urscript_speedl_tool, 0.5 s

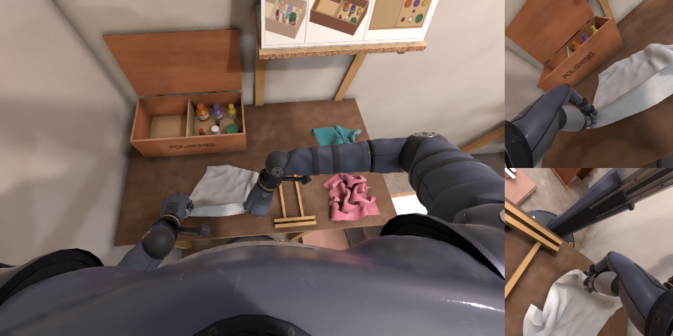R 7 696 178, -30 92 25, -16 21 -96, 0, tips 18 50 124, 27 54 127, 5 39 118, -10 42 56, -22 41 51. L -215 695 162, -1 100 9, 9 9 -99, 0, tips 15 -38 126, 24 -50 126, 6 -53 126, -10 -43 56, -22 -42 51. Base. Head -6 66. Camera 781, 0 91 41, 100 0 0

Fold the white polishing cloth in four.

speedl(in_tool([0.030, 0.104, 0.059, 0.00, 0.00, 0.00]), a=5) # right
rq_move(255) # right
set_thumb([0.000, 0.000, 0.000]) # right
set_index([0.000, 0.000, 0.000]) # right
set_middle([0.000, 0.000, 0.000]) # right
set_ring([0.000, 0.000, 0.000]) # right
set_little([0.000, 0.000, 0.000]) # right
speedl(in_tool([-0.017, 0.094, 0.077, -0.06, 0.00, 0.00]), a=5) # left
rq_move(255) # left
set_thumb([0.000, 0.000, 0.000]) # left
set_index([0.000, 0.000, 0.000]) # left
set_middle([0.000, 0.000, 0.000]) # left
set_ring([0.000, 0.000, 0.000]) # left
set_little([0.000, 0.000, 0.000]) # left
set_base([0.000, 0.000, 0.000])
set_head([0.00, 0.00])
